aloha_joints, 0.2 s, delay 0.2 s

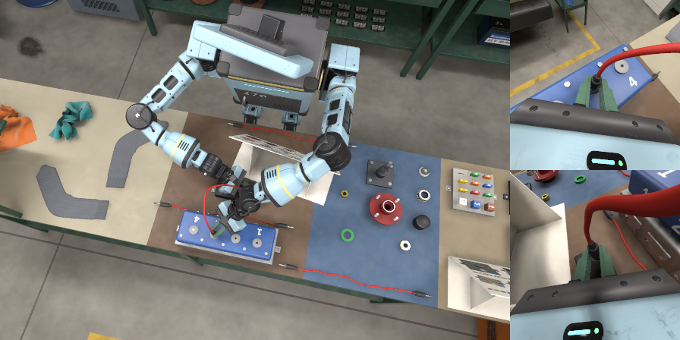R joints 95 38 -100 111 74 -22 -3, 453 14 74, 20 80 -57, 97 -23 1, 16. L joints 124 5 -125 75 84 -20 40, 643 -80 146, 52 -52 -68, -70 -71 0, 16. Torso joints 463. Base. Camera 848 123 1410, -35 -8 -93, -21 98 -1
[2.169, 0.080, -2.179, 1.301, 1.468, -0.349, 0.698, 0.15, 1.658, 0.667, -1.737, 1.936, 1.292, -0.380, -0.044, 0.15, 0.463, 0.000, 0.000, 0.000]

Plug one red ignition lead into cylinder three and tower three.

[2.145, 0.070, -2.177, 1.275, 1.502, -0.353, 0.653, 0.00, 1.657, 0.648, -1.755, 1.905, 1.333, -0.380, -0.089, 0.00, 0.461, 0.000, 0.000, 0.000]
